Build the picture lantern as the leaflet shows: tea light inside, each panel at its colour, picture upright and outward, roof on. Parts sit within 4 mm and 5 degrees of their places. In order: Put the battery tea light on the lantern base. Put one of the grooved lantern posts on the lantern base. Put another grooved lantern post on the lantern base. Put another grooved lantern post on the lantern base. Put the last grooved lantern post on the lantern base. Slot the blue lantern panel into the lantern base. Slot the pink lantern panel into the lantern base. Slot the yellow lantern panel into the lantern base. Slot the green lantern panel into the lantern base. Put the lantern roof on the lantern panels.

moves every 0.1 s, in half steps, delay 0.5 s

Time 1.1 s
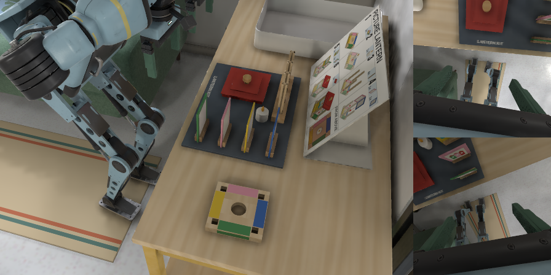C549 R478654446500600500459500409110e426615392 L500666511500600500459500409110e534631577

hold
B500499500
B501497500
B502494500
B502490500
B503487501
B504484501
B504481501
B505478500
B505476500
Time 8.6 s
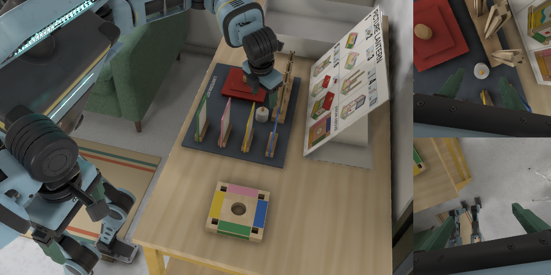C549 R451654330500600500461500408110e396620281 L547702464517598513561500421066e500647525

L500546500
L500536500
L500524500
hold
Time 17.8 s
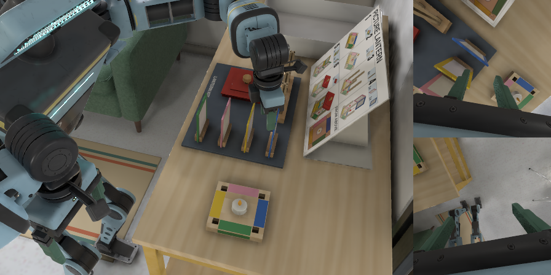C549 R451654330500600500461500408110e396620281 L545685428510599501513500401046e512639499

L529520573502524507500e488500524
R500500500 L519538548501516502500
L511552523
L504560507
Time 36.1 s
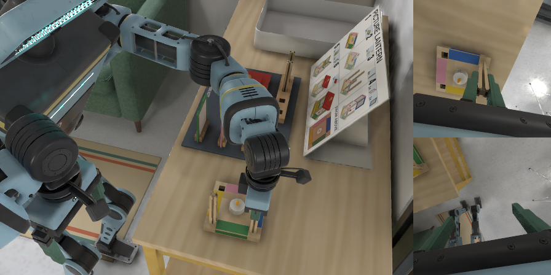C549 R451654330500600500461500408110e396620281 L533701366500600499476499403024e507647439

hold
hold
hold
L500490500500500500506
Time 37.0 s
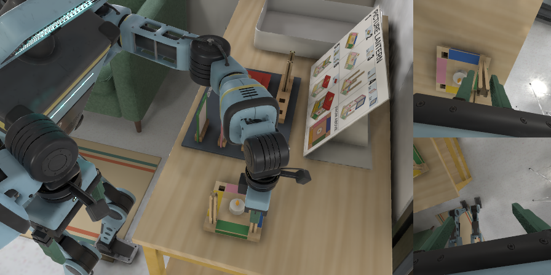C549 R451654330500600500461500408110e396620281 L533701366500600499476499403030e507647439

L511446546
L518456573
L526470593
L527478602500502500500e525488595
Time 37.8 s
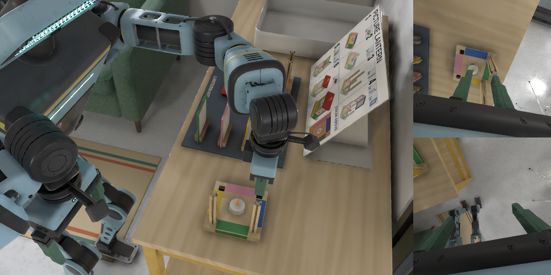C549 R451654330500600500461500408110e396620281 L535681375500600499476499403036e510637448

L528494606501502502500e497498586
L529498604e491498582
L529498604e488506579
L528494606e482502580
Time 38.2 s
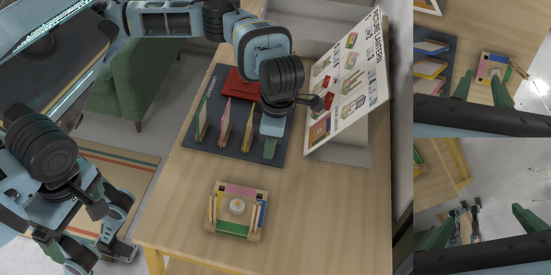C549 R451654330500600500461500408110e396619281 L541677398501600499475499403036e514636469

L526500608
L528498606500502500500
L528506606
L529500604
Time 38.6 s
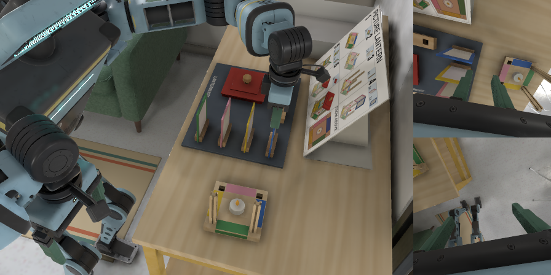C549 R451654330499600500461500408110e396620281 L548677421500600500474500403036e514637488

L529502604
L528506606e472500553
L526512606500502498500
L527516604
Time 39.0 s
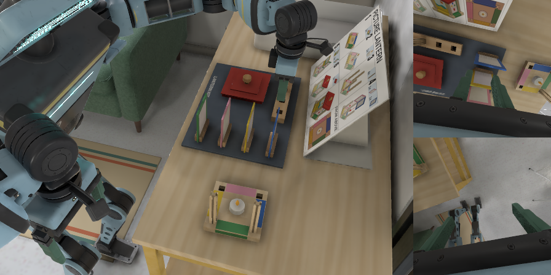C549 R451654330500600500461500408110e396620281 L554676444500600499474499404036e510638505

L527526596
L524540585502500500500
L516552558
L509562531
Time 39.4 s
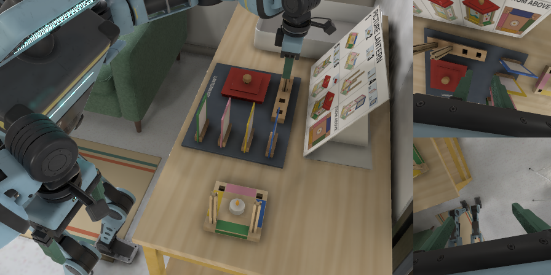C549 R451654330500600500461500408110e396620281 L561677466500600499473499404036e505639517

L503566511
L501562502e497514505
L500546500
L500528500
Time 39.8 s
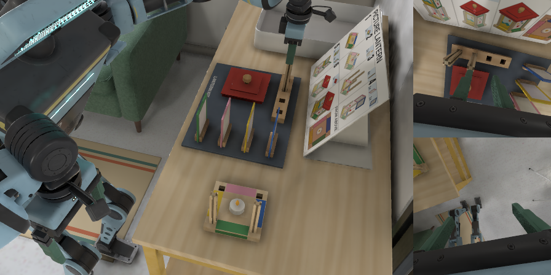C549 R451654330500600500461500408110e396620281 L566682487500600500472500404036e500642524

L500512500
hold
hold
L500500498500500500464
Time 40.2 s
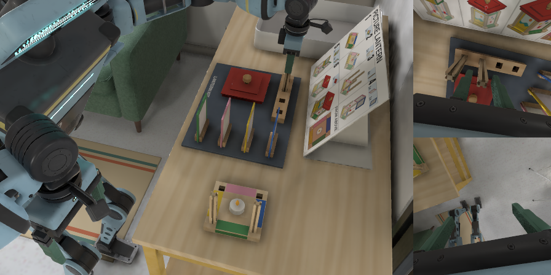C549 R451654330500600500461500408110e396620281 L568696491500600500472500404036e499646526

hold
hold
hold
hold
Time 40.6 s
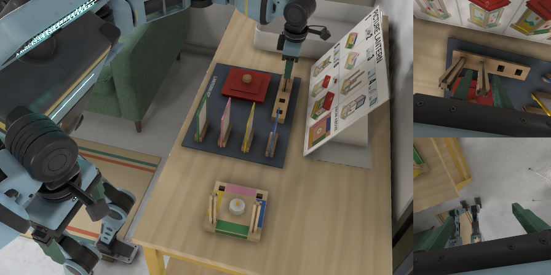C549 R451654330500600500461500408110e396620281 L567700491500600500472500404036e499647526

hold
L500492500
L498480500
L498460500
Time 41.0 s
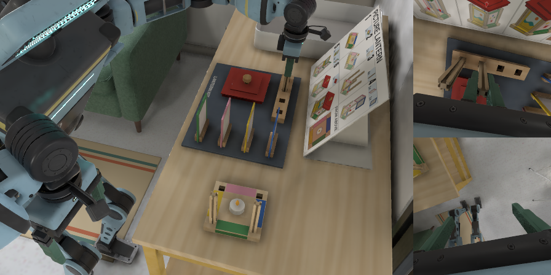C549 R451654330500600500461500408110e396620281 L568700491500600500472500404015e499647526

L495444495
L488430476
L476426457500500498500
L465430437
L457442425502500499500e507476487
L454454416502498499500e511474482
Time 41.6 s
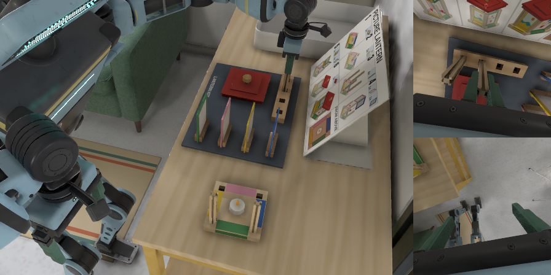C549 R451654330500600500461500408110e396620281 L567695491500600500472500404015e499646526

L451462411502498499500
L451468411502500499500
L449470408501500496500
L449476408
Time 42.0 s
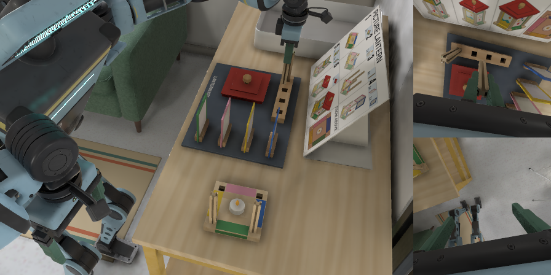C549 R451654330500600500461500408110e396620281 L563680482502600500473501404015e500641525

L449478408500500498500e523482452
L449480408501498496500e519464449
L447480408503498497500e518462445
L447482408502500499500e518466439
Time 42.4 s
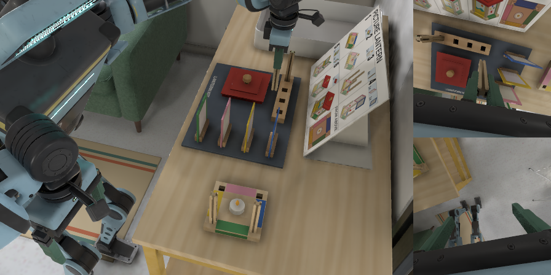C549 R451654330500600500461500408110e396620281 L552671464504600503473503404015e503637520

L449486408500500498500e513456433
L449492408501498496500e510458430
L447498408501498496500
L448510406501500496500
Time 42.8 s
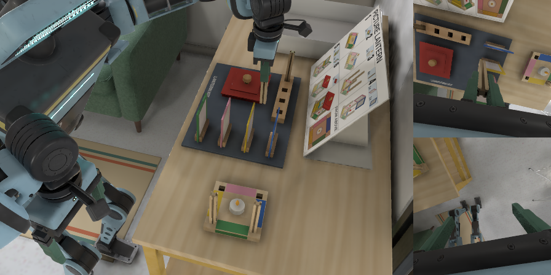C549 R451654330500600500461500408110e396620281 L541666444507600504474505404015e507632510

L451522409501500496500
L455542416
L459558426500500498500e506514427
L469574443501500496500e506524444
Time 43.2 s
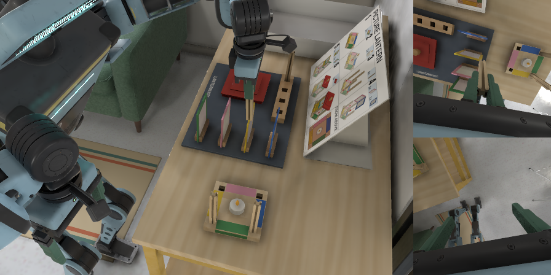C549 R451654330500600500461500408110e396620281 L529663424509599505475507403015e510624496

L477584459e506532460
L487578478
L494564490
L499544498500500500500
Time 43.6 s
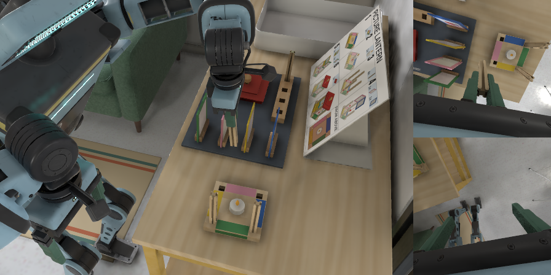C549 R451654330500600500461500408110e396620281 L518668405511599507476509403015e512623478

L500530500
L500514500
hold
hold
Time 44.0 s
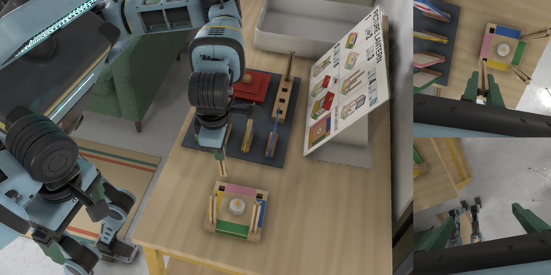C549 R451654330500600500461500408110e396620281 L513685396513599507476510403015e513629469

L499518498
L499532498
L499530498
L500516498
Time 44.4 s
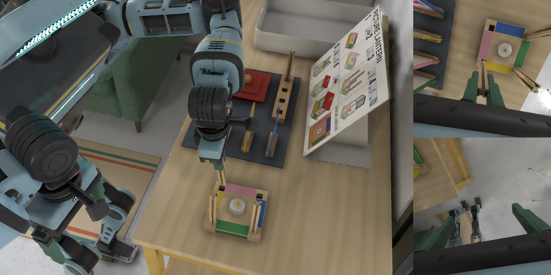C549 R451654330500600500461500408110e396620281 L513692395513599507476510403015e514633468

L497506497
L495504497
L493504496
L495502497500500502500
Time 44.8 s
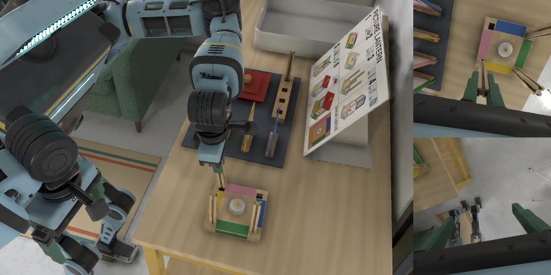C549 R451654330500600500461500408110e396620281 L512695395513599507476510403015e514635468

L498502500496500507500
L505506503493500513500
L511510507490500514500
L513510507492498515500
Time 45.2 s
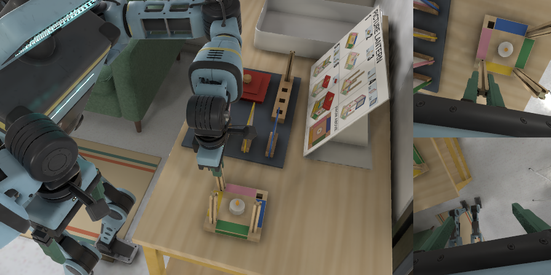C549 R451654330500600500461500408110e396620281 L512697395513599507476510403015e514637467

L511514507493500511500
L507514504496500507500
L505508503
L502502500
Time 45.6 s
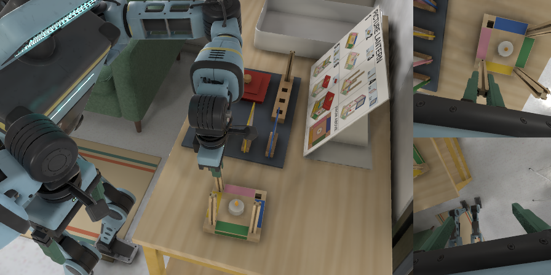C549 R451654330500600500461500408110e396620281 L512698395509599505476507403015e515638469

Le500494502
hold
hold
L502502500500500500515
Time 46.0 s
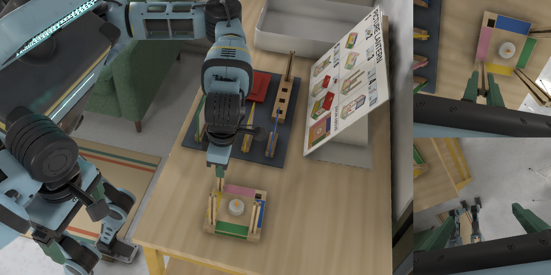C549 R451654330500600500461500408110e396620281 L514700396501600500476500403015e515641473

hold
hold
hold
hold
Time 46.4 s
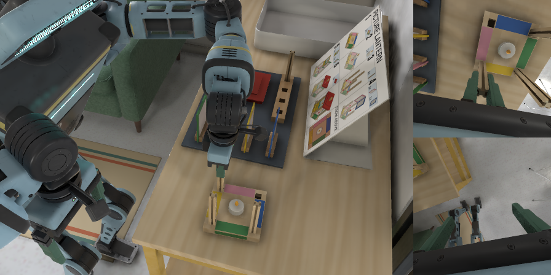C549 R451654330500600500461500408110e396620281 L514700396500600500476500403015e515641473

hold
L500490500500500500506
L500478500
L498458500
L500442502
L504434509
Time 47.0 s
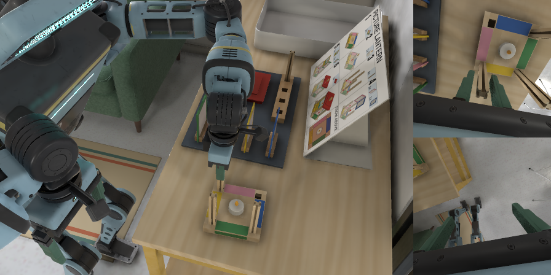C549 R451654330500600500461500408110e396620281 L514701396500600500476500403030e515641473

L511436521e497464520
L523448545e495470544
L535458571500502500500
L546470588
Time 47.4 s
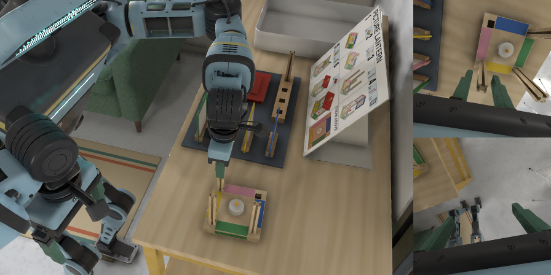C549 R451654330500600500461500408110e396620281 L514696396500600500476500403036e515639473

L549482597
L551488598
L551490600e479504581
L551494600500502500500e477504575
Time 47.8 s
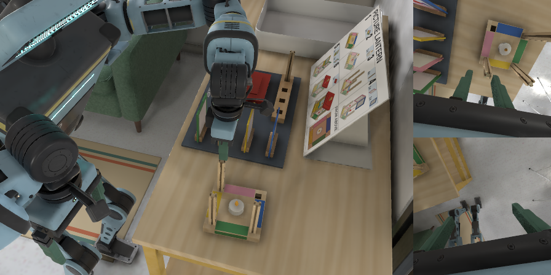C549 R451654330500600500461500408110e396620281 L517683401500600500476500403036e514632478

L553496600e474502570
L553498600
L553498600
L551500600
